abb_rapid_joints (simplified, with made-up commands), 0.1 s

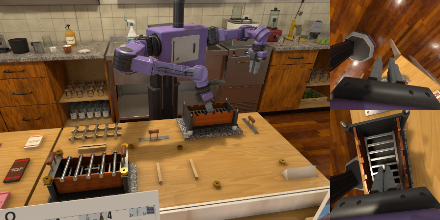R joints 96 48 72 119 68 66 -14, 448 -78 104, 13 32 -94, 92 -38 0, 6. L joints 107 88 83 131 -42 -120 -2, 371 331 213, 0 0 -100, 100 6 0, 18. Torso joints 752. Base. Camera 1112 -771 636, -73 47 -49, 54 84 0
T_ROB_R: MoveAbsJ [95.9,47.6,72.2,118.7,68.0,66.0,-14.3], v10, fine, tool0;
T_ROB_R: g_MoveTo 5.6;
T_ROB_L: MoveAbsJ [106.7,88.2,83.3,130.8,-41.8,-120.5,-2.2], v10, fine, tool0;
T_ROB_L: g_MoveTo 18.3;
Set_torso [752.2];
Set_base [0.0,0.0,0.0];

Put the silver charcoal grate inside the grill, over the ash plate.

T_ROB_R: MoveAbsJ [95.3,47.4,71.8,118.4,67.3,65.2,-13.8], v50, fine, tool0;
T_ROB_R: g_MoveTo 0.0;
